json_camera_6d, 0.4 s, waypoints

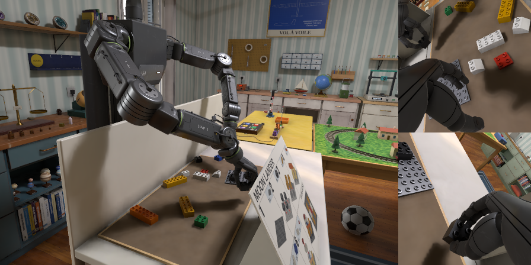R 162 183 884, -3 96 27, 99 -1 17, 26, tips 12 18 104, 18 56 105, 4 56 105, -9 36 47, -18 35 43. L 117 96 1144, -8 91 41, 7 -41 91, 56, tips 12 -5 104, 20 -73 105, 5 -73 105, -8 -34 55, -18 -32 49. Base. Camera 481, 3 -96 -27
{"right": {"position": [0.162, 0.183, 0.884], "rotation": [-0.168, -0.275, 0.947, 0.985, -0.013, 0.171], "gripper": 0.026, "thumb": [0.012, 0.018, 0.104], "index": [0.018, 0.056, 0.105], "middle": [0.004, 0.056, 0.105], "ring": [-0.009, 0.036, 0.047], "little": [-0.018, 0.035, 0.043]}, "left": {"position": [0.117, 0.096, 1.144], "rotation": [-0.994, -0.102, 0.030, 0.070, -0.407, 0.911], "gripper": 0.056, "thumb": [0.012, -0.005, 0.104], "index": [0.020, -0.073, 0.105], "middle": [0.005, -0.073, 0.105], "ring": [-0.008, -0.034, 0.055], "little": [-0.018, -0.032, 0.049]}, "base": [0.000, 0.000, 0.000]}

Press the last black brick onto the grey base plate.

{"right": {"position": [0.198, 0.164, 0.983], "rotation": [0.168, -0.264, 0.950, 0.985, 0.079, -0.152], "gripper": 0.011, "thumb": [0.015, 0.047, 0.094], "index": [0.017, 0.040, 0.100], "middle": [0.004, 0.042, 0.099], "ring": [-0.009, 0.036, 0.046], "little": [-0.018, 0.034, 0.043]}, "left": {"position": [0.089, 0.086, 1.162], "rotation": [-0.911, -0.263, 0.318, 0.399, -0.372, 0.838], "gripper": 0.056, "thumb": [0.012, -0.005, 0.104], "index": [0.020, -0.073, 0.105], "middle": [0.005, -0.073, 0.105], "ring": [-0.008, -0.034, 0.054], "little": [-0.017, -0.032, 0.050]}, "base": [0.000, 0.000, 0.000]}
